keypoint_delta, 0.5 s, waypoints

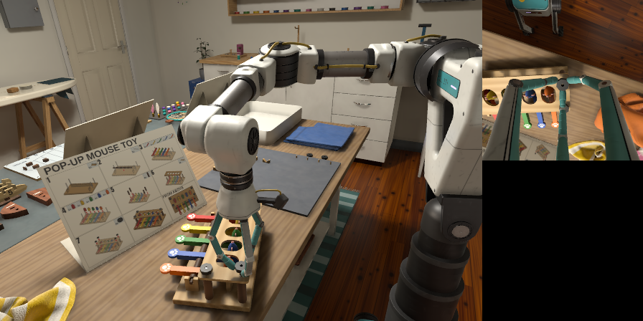R -19 491 502, 0 100 0, -67 0 -74, 22, tips 0 -18 198, 14 8 199, -15 9 198. Base. Camera 612, -2 44 90, 100 4 0

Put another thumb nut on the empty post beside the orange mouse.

R498513501490499488511499511t500507498i487494495m511493496 B500500500
